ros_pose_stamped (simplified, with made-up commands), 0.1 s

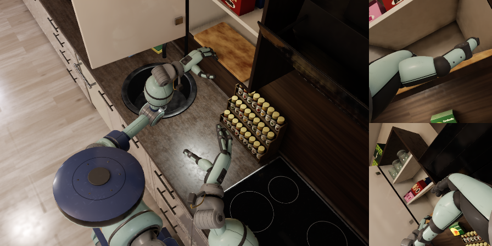R 305 -130 792, 11 99 -6, 91 -8 41, 96, tips 15 -12 123, 21 106 124, 4 106 125, -13 107 122. L 611 242 629, 77 -11 -63, -64 -13 -76, 32, tips 113 -36 61, 21 -83 125, 5 -82 125, -13 -83 122. Camera -54 -583 1639, 33 51 -80, 83 -55 -1
right_pose: {position: {x: 0.3048, y: -0.1300, z: 0.7924}, orientation: {x: -0.431, y: -0.587, z: -0.596, w: 0.340}}
right_gripper: {position: 0.0960}
right_thumb: {thumb_x: 0.0149, thumb_y: -0.0120, thumb_z: 0.1231}
right_index: {index_x: 0.0211, index_y: 0.1056, index_z: 0.1242}
right_middle: {middle_x: 0.0039, middle_y: 0.1063, middle_z: 0.1253}
right_ring: {ring_x: -0.0126, ring_y: 0.1067, ring_z: 0.1216}
left_pose: {position: {x: 0.6109, y: 0.2415, z: 0.6286}, orientation: {x: -0.662, y: 0.615, z: -0.353, w: 0.243}}
left_gripper: {position: 0.0318}
left_thumb: {thumb_x: 0.1130, thumb_y: -0.0358, thumb_z: 0.0612}
left_index: {index_x: 0.0214, index_y: -0.0827, index_z: 0.1246}
left_middle: {middle_x: 0.0045, middle_y: -0.0825, middle_z: 0.1246}
left_ring: {ring_x: -0.0126, ring_y: -0.0834, ring_z: 0.1217}

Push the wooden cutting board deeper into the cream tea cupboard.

right_pose: {position: {x: 0.3049, y: -0.1299, z: 0.7924}, orientation: {x: -0.430, y: -0.587, z: -0.596, w: 0.340}}
left_pose: {position: {x: 0.6410, y: 0.2413, z: 0.6291}, orientation: {x: -0.666, y: 0.616, z: -0.349, w: 0.236}}
left_gripper: {position: 0.0325}
left_thumb: {thumb_x: 0.1139, thumb_y: -0.0371, thumb_z: 0.0584}
left_index: {index_x: 0.0221, index_y: -0.0854, index_z: 0.1250}
left_middle: {middle_x: 0.0035, middle_y: -0.0835, middle_z: 0.1256}
left_ring: {ring_x: -0.0128, ring_y: -0.0828, ring_z: 0.1217}
